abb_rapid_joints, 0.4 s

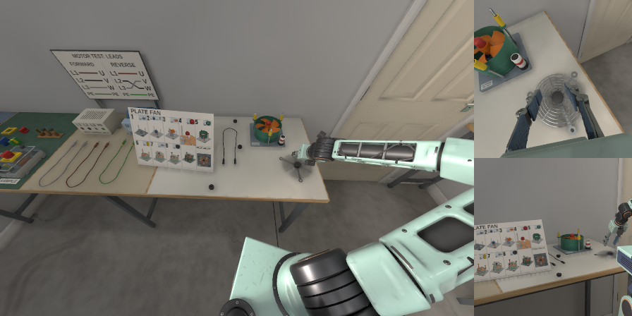R joints 56 61 65 126 -123 42 -93, 568 -1 86, 57 5 -82, 9 -100 -1, 58. Torso joints 442. Base. Camera -9 157 709, 59 19 -79, 30 -95 0
MoveAbsJ [55.7,61.3,64.7,126.5,-123.4,41.6,-93.3], vmax, fine, tool0;
g_MoveTo 57.8;
Set_torso [441.9];
Set_base [0.0,0.0,0.0];

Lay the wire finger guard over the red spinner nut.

MoveAbsJ [55.6,62.7,63.4,126.8,-125.6,42.2,-92.4], vmax, fine, tool0;
Set_base [0.1,0.1,0.0];
